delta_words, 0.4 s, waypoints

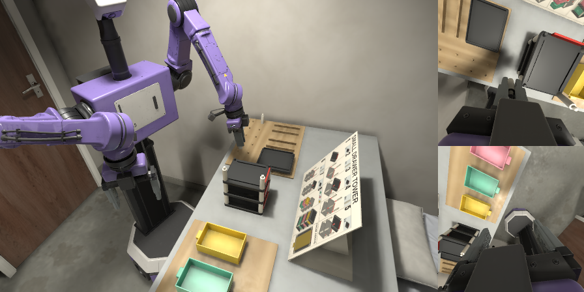R -244 494 432, 0 100 0, -97 0 -24, 94. L 45 613 804, 16 99 -3, -25 1 -97, 16. Base. Camera 821, -4 62 79, 100 7 0

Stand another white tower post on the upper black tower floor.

R right 0 tipaway 0 L left 25 down 12 near 40 cw 7 close 16 B500500500
